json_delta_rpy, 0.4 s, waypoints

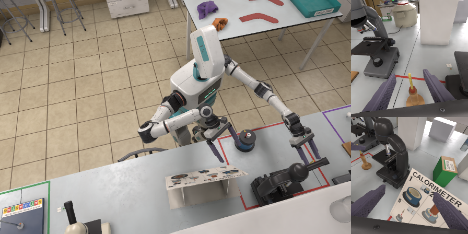R 497 -241 316, 73 0 -68, 0 -100 0, 122. L 824 102 183, 83 -16 -53, -19 -98 0, 70. Base. Camera 685 -760 1449, -40 35 -85, 69 73 -3

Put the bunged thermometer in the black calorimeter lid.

{"right": {"position": {"x": -0.1, "y": 0.0, "z": 0.0}}, "left": {"position": {"x": 13.1, "y": -4.3, "z": -23.1}, "grip": 0.31}, "base": {"forward": 0.0, "left": -0.1, "turn_left": 0.0}}
